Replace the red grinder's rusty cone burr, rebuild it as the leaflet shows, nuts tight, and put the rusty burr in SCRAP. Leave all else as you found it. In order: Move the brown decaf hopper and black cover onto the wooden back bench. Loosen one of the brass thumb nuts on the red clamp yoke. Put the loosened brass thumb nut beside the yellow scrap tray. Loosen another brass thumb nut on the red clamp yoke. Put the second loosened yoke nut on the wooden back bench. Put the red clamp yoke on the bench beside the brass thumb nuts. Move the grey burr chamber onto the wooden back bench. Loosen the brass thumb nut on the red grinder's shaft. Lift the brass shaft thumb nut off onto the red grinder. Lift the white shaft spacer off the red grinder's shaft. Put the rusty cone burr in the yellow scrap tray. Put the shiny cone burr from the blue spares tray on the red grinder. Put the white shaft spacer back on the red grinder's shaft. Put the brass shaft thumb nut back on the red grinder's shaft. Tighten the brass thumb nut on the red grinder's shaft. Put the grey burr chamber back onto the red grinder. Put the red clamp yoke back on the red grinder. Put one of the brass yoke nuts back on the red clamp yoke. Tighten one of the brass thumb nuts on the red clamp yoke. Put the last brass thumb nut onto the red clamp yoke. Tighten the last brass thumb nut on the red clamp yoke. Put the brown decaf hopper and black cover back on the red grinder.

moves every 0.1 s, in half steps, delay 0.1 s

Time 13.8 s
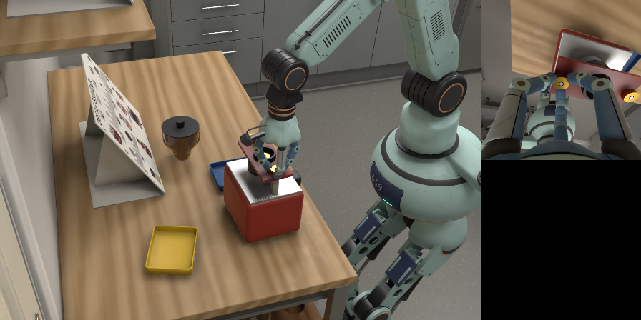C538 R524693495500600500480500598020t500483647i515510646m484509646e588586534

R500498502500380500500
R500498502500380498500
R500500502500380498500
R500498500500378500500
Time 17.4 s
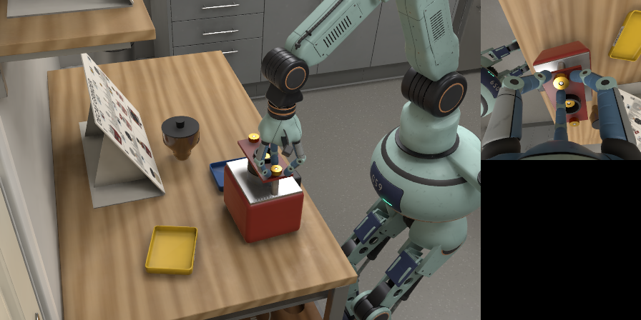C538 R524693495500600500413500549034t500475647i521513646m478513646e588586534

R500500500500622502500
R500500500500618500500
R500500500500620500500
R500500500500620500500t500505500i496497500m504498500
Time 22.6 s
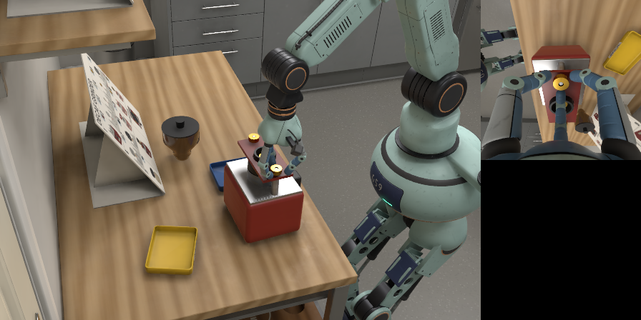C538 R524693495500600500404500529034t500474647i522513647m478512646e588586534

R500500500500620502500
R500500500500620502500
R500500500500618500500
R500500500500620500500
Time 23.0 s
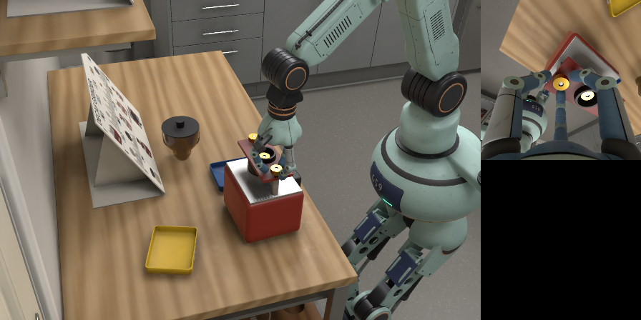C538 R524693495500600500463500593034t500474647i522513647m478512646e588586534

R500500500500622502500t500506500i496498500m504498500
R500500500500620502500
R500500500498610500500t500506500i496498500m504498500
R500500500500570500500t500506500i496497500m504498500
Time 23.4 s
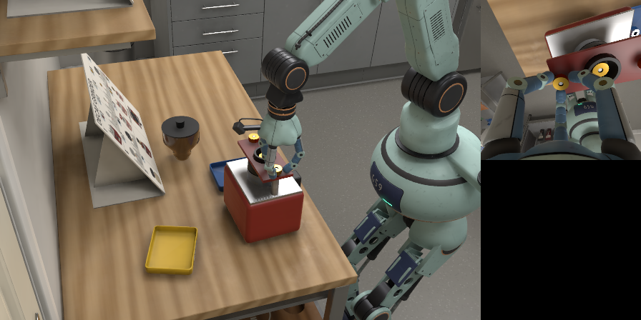C538 R524693495500600500549500587027t500479647i519511647m481511646e588586534

Rt500506500i496497500m504498500
R500500500500504500500t500501499i496497500m504498500
Rt500504498i497498499m502498499
R500502502500490500500t500508496i492495495m507495496
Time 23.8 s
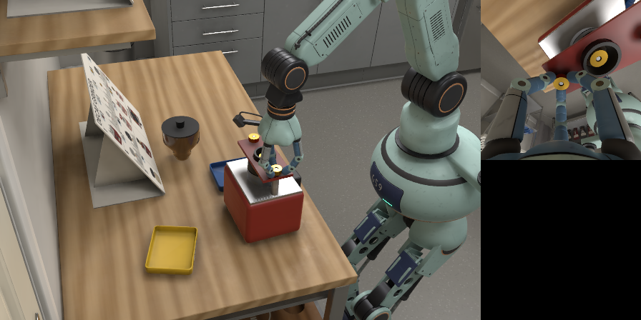C538 R524693495500600500566500575022t500481648i517510647m483510647e588586534

R500500500500448500500t500513495i487493493m512493493
R500500500500406500500t500513494i486492492m514492492
R502500500500386500500i488492493m514493493
R502500500500380500500i488491493
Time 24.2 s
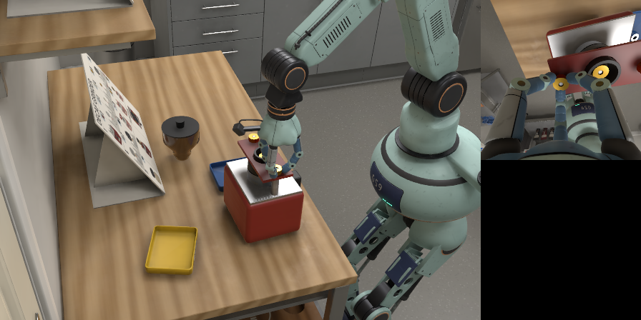C538 R524693495500600500525500597020t500482647i515510646m484509646e588586534

R500500502500380500500
R500498502502380498500
R500498500502380498500
R500500500500380500500
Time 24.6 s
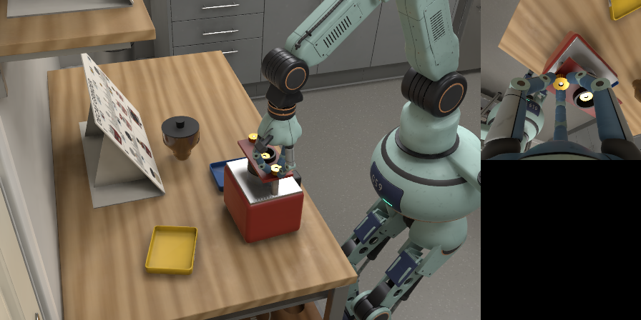C538 R524693495500600500439500580020t500482647i515509646m484509646e588586534

R500500502500380500500
R500498502500380498500
R500498500500378498500
R500500500500380500500
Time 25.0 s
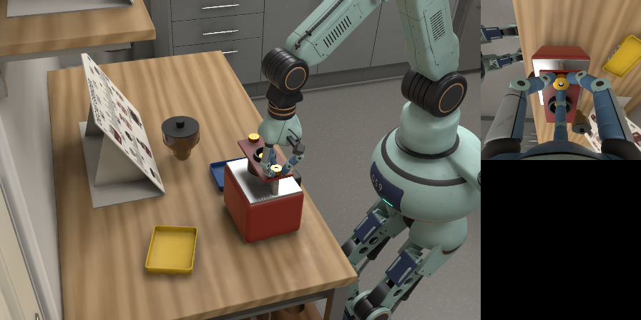C538 R524693495500600500400500503020t500483647i515509646m484509646e588586534

R500500500500378500500
R500498500502380500500
R500498500502380500500
R500500500500380498500
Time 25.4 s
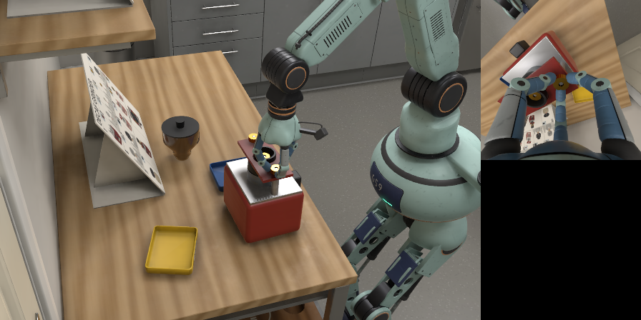C538 R524693495500600500436500423020t500483647i515510646m484509646e589586534

R500500500500380498500
R500498500500378500500
R500498500500380500500i488490493m514494493
R500500500502382500500
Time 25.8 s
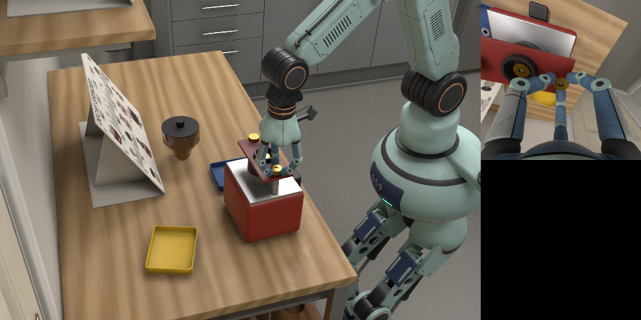C538 R524693495500600500521500402020t500483647i515510646m484509646e589586534

R500500500502380500500
R500498500500380500500t500509496i491493495m510495495
R500498500500380498500t500503499i497498499m503498499
R502500500500394500500t500499500i501501500m499500500
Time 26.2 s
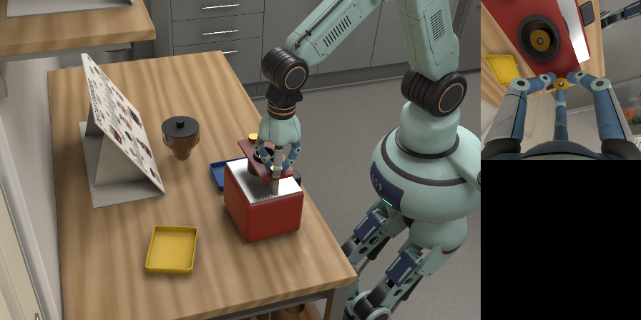C538 R524693495500600500589500455020t500482647i516509646m484509646e588586534

R502500500500480500500t500497500i503502500m497502500
R500500500500570500500t500495500i504502500m496503500
R500500500500612500500t500494499i506503500m495504500
R500500500500620500500i504502500m496502500
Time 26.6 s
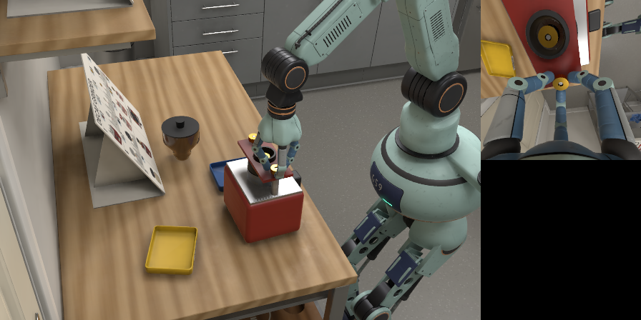C538 R524693495500600500587500451028t500478647i519511646m481511646e588586534

R500500500500620500500i502501500m498501500
R500500500500620502500
R500500500500620502500
R500500500500620500500t500501500
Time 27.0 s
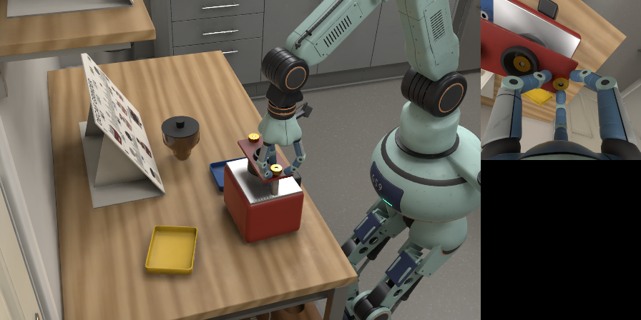C538 R524693495500600500516500401035t500474646i522513646m478513647e589586534

R500500500500622500500
R500500500500620500500
R500500500498618500500
R500500500498620502500
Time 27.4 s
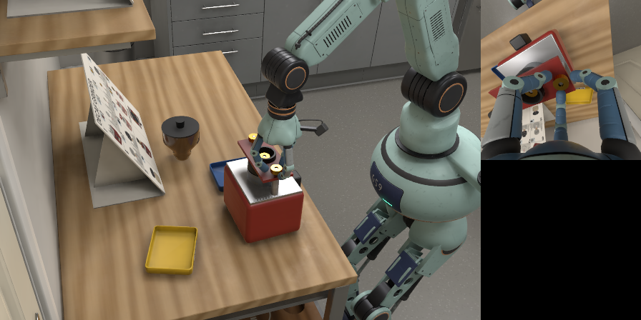C538 R524693495500600500433500426034t500475646i522513646m478513647e588586534

R500500500500622502500
R500500500500620500500
R500502500500620500500
R500502500500620500500
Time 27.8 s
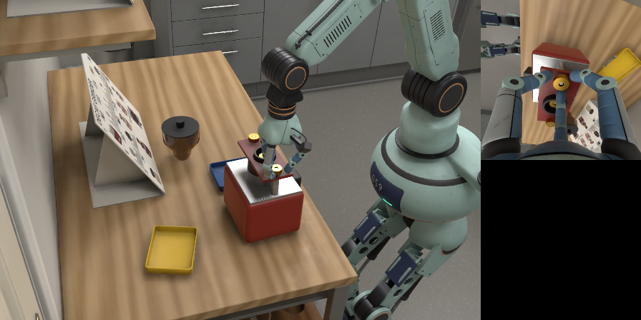C538 R524693495500600500400500506034t500475646i522513646m478513647e588586534

R500500500500620502500
R500500500500620502500
R500500500498620502500
R500500500498618502500
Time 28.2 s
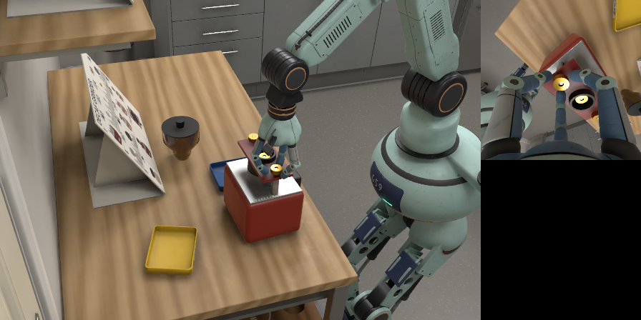C538 R524693495500600500443500582034t500475646i522513646m478513647e588586534

R500500500500620500500
R500500500500620500500t500504500i496497500m504498500
R500500500500620500500
R500500500500612502500t500504500m504498500
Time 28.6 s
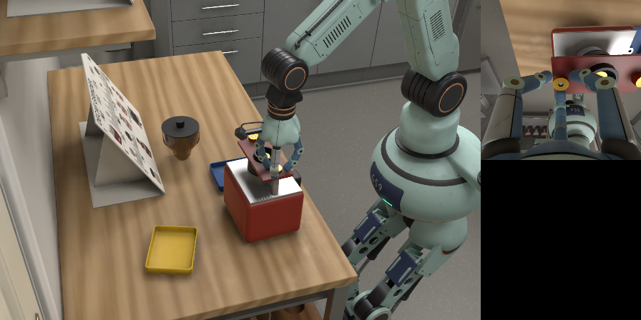C538 R524693495500600500529500596031t500477646i520512647m479512647e588586534

R500500500500570502500t500504500i496498500m504497500
Rt500504500i496498500m504497500
Rt500502500i496498500m504497500
Ri499499500m501499500
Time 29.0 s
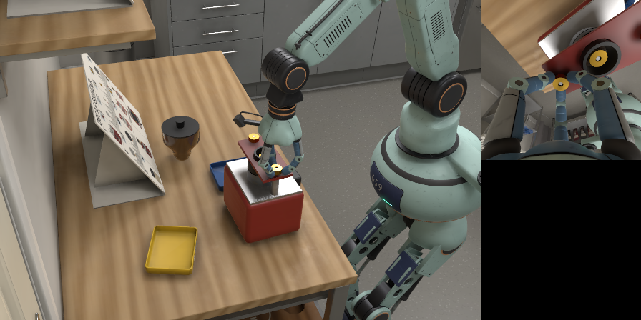C538 R524693495500600500566500575023t500481647i517509647m483510647e589586534

R500500500500492500500t500504498i494497497m506497497
R500500500500450498500t500509496i489494494m511494494
R500500500500406498500t500511495i486492492m514492492
R500500500500384500500
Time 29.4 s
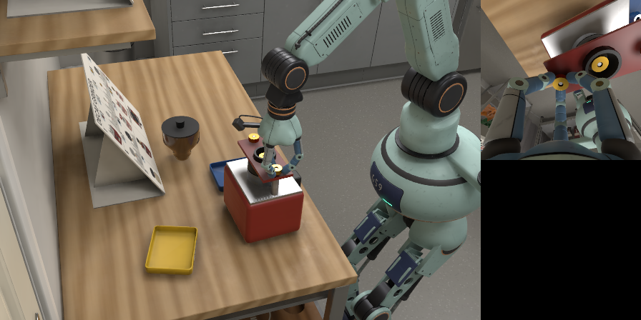C538 R524693495500600500545500589021t500481646i516509646m484509647e588586534

R500498500500382500500
R500498500500380500500m513494493
R500498500500380500500i488491493
R500498500500380500500
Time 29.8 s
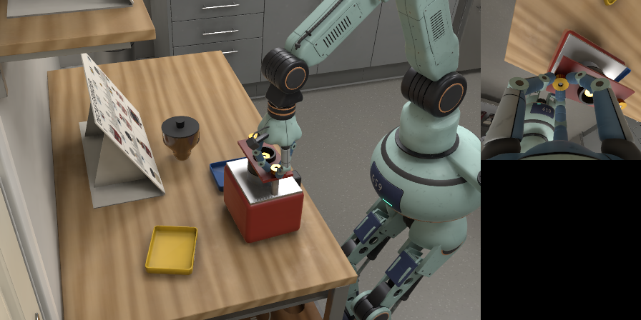C538 R524693495500600500459500591020t500482646i515509646m484508646e588586534

R500498500500380498500
R500498500502380498500
R500498500500380500500
R502498500500378500500
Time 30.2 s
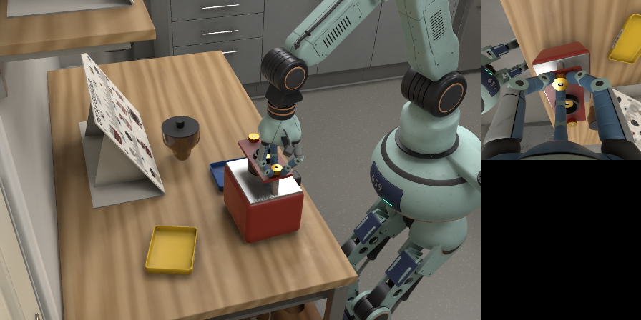C538 R524693495500600500403500525020t500482646i515509646m484509646e588586534

R502498500500380500500
R500496500502380500500
R500496500502380498500
R500498500500380498500
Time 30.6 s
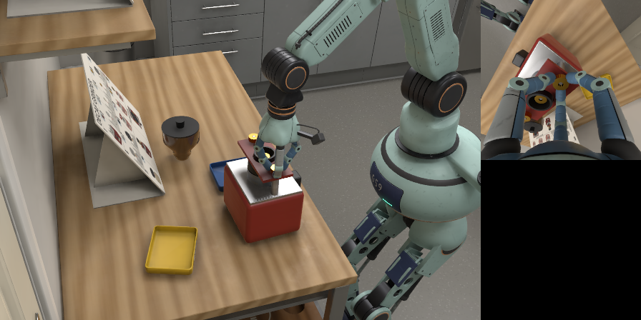C538 R524693495500600500420500440020t500482646i515509646m484509646e589586534

R500496500500380500500
R502496500500380500500
R502496500500380500500
R500498502500380500500
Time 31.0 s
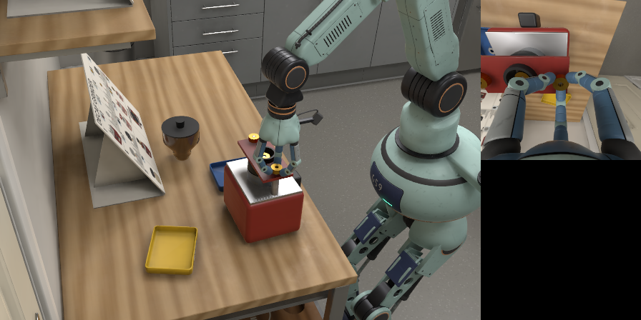C538 R524692495500600500497500400020t500482646i516508646m485509646e589586534

R500500502502380500500
R500500500502380500500
R500500500502388498500
R500500500500430500500
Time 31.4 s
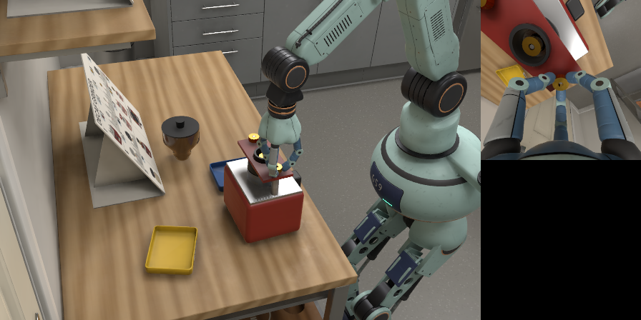C538 R524692495500600500576500435020t500482646i516508646m485509646e589586534

hold
R500498500500496500500
R500498500
hold
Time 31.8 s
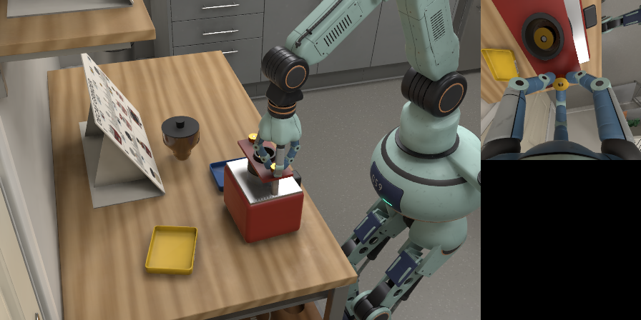C538 R524692495500600500588500452020t500482646i516508646m485509646e589586534

R500498500
R500480500
R498466498500504500500
R490472484500518500500
R478490464500538500500
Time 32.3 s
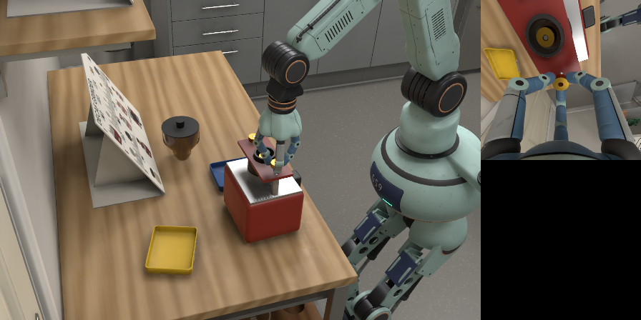C538 R524688495500600500587500451020t500482646i516508646m485509646e590585535

R462518442500564500500
R449540430500584500500
R445560426500596500500
R445574432498600502500m512492494
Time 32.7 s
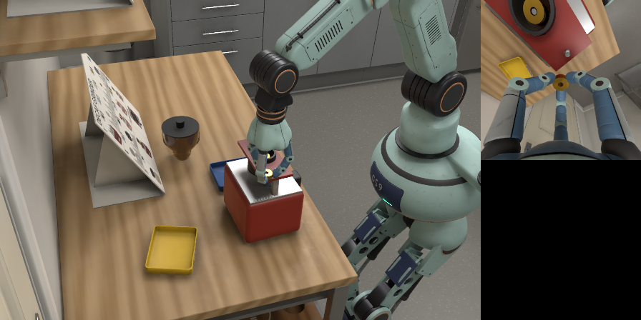C538 R517691484500600501558500418020t500482646i516508646m485509646e581591527

R448586440498604502500
R450594446498604502500
R454598448498604502500
R456598452498604502500
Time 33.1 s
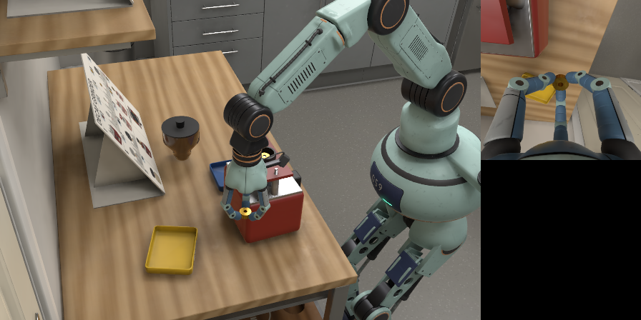C538 R505708471501600501485501401020t500482646i516508646m485509646e567605516

R456600454500604502500
R460602458500602502500
R472596470498586504500
R484584482498564504500
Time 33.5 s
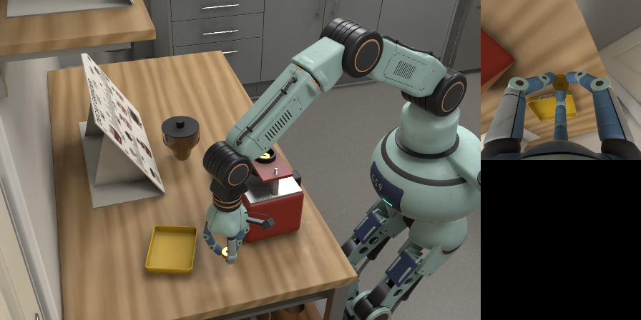C538 R496730461501600501421502439020t500482646i516508646m485509646e556625506

R492556492498534502500
R498530498
R500512502
R500504502500500502500
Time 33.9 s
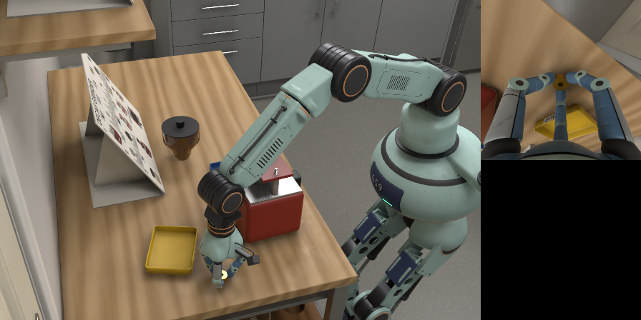C538 R494743458501600500406501465020t500482646i516508646m485509646e553634503

hold
R500500500
Rt500508496i490494495m509494495
Rt500503499i497498499m503498499
R500498500t500499500i501501500m499501500
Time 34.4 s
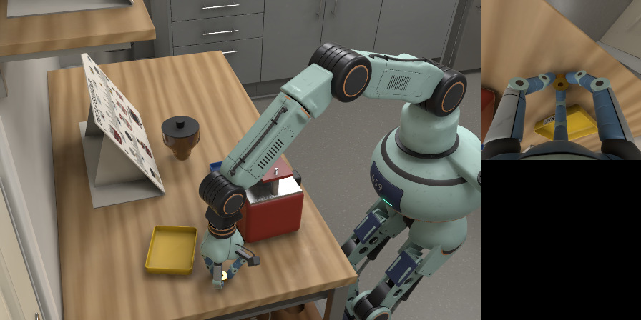C538 R494743458500600500406500465020t500481646i516508646m485509646e553634503

Rt500497500i503502500m497502500
Rt500495500i504502500m496502500
Rt500493500i506503500m494504500
Rt500496500i504503500m495503500
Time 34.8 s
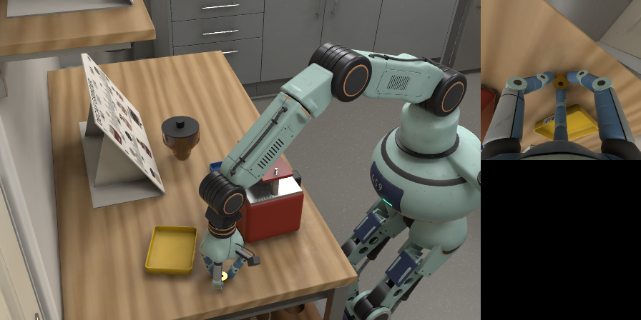C538 R494743458500600500406500465026t500478646i518510646m482510646e553634503

Rm497502500
hold
hold
R500480500
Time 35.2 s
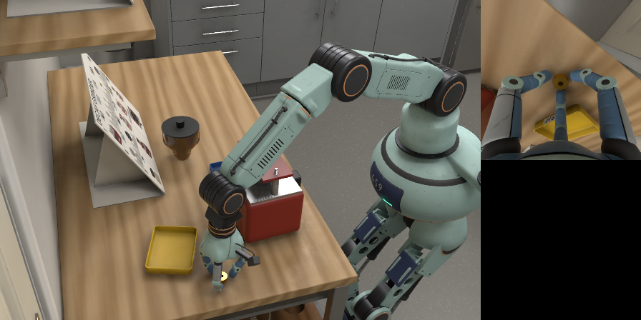C538 R494743458500600500406500465036t500474646i522513647m478513646e553634503

R500456502500506500500
R502436516500532500500
R504428532500560500500
R506424550500578500500
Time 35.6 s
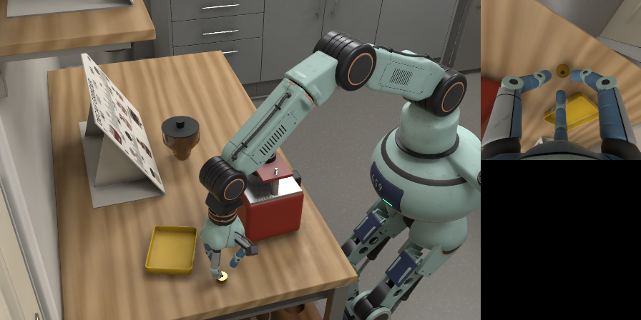C538 R494733461500600500402500481036t500474646i522513647m478513646e555629505

R506424562500588500500
R507422570500594500500
R505424572500596498500
R503424572500596498500
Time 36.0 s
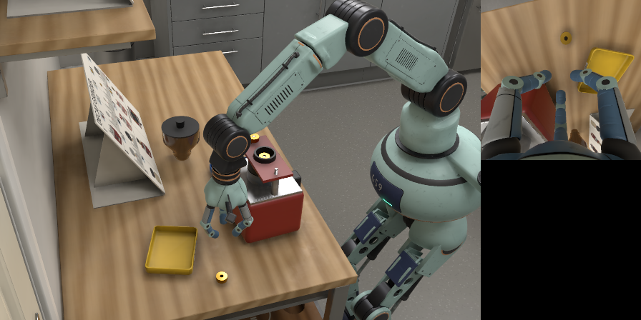C538 R496716474499600500411500546036t500474646i522513647m478513646e560614514

R505426572500594500500
R507428572500594500500
R509428576500594500500
R515434578502594498500
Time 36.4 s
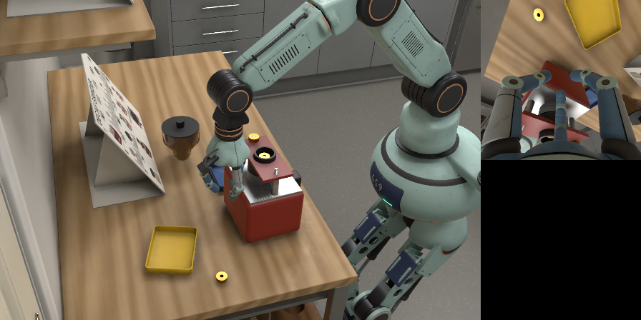C538 R497700490499600499463501593036t500474646i522513647m478513646e566602524

R521440580502594498500
R529450584502594500500
R537460590500596500500
R543474590500594500500
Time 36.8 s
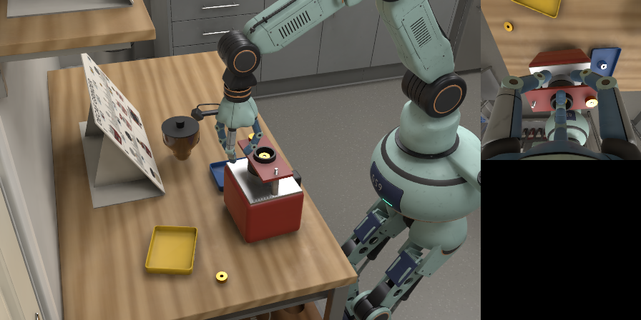C538 R502688508500600500532500595036t500474646i522513647m478513646e576592534

R545484586502590500500
R539494570502574498500
R528502550502554498500
R514504526502530500500
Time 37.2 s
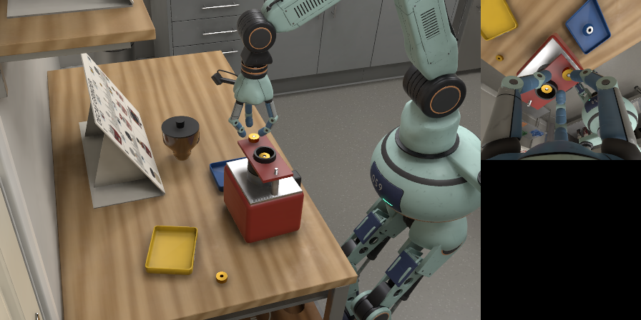C538 R510685525500600499581501559036t500474646i522513647m478513646e587585541

R504502508
hold
hold
R500518500
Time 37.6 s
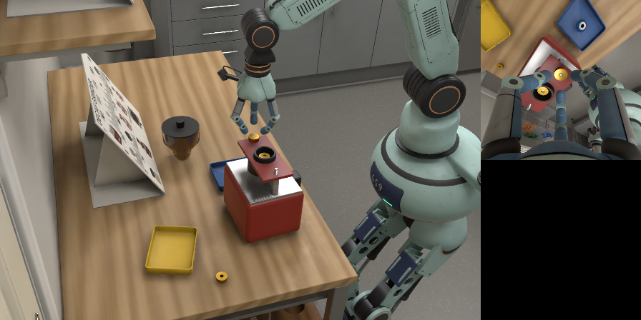C538 R512686527500600500585500552036t500474646i522513647m478513646e588584542

R502534500t500504500i496497500m504498500
R500536500
R500528500t500504500m504498500
R500514500t500504500i496498500m504498500
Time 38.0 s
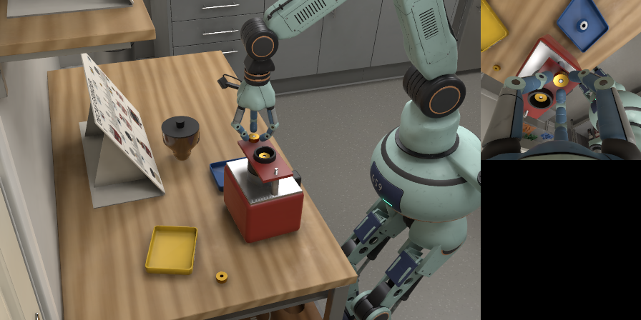C538 R512692527500600500585500552029t500478646i519511647m480511646e586585542

Rt500504500i496498500m504498500
R500500500t500504500i496498500m504498500
Rt500499500i499500500m504497500
R500500500500492498500t500503499i496498498m504498498
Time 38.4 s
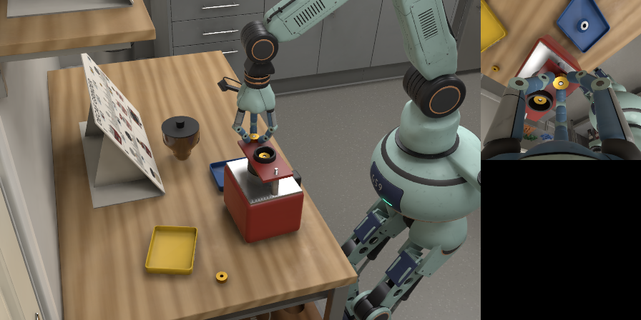C538 R512693527500600500585500552023t500481647i517510647m483510647e585586542

R500500500500450498500t500507497i490495495m509495495
R500500500500406500500t500509497i489494495m509495495
R500500500500384500500t500508497i490493495m510495495
R500500500500380498500t500508496i489492494m511495494
